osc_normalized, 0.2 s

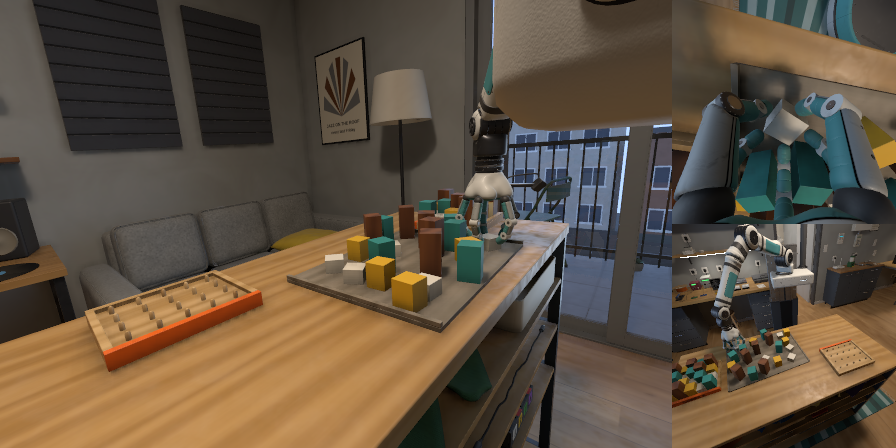R 517 -417 40, 0 0 -100, 52 86 0, 55, tips 0 -35 146, 33 -11 146, 21 28 147, -21 29 147, -33 -11 146. Base. Camera 122 285 257, 81 -55 -22, -58 -81 -8

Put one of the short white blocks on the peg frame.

[0.000, -0.001, -0.040, 0.000, 0.000, 0.000, 0.53, 0.000, 0.012, 0.000, -0.013, 0.003, -0.003, -0.010, -0.010, -0.003, 0.014, -0.018, 0.000, 0.013, 0.003, -0.003, 0.000, 0.000, 0.000]
